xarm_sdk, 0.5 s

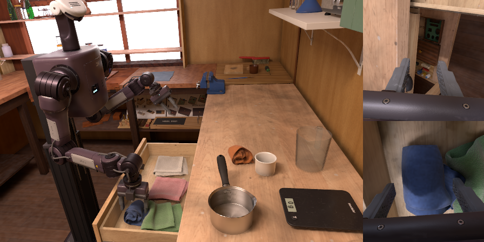R 333 -312 766, -10 0 -99, 99 -1 -10, 85. L 420 230 970, 58 0 -82, -82 1 -58, 40. Base. Camera 678 -1106 1514, -14 90 -42, 99 12 -7
right.set_servo_cartesian([332.5, -311.6, 765.9, -174.1, 0.2, 89.3])
right.set_gripper_position(657)
left.set_servo_cartesian([420.4, 230.3, 970.1, -144.8, 0.0, -90.4])
left.set_gripper_position(310)
base.move(0.0, 0.0, 0.0)

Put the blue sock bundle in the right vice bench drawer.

right.set_servo_cartesian([325.5, -311.2, 770.3, -174.1, -0.2, 89.3])
right.set_gripper_position(549)
left.set_servo_cartesian([420.3, 230.3, 970.1, -144.7, 0.0, -90.4])
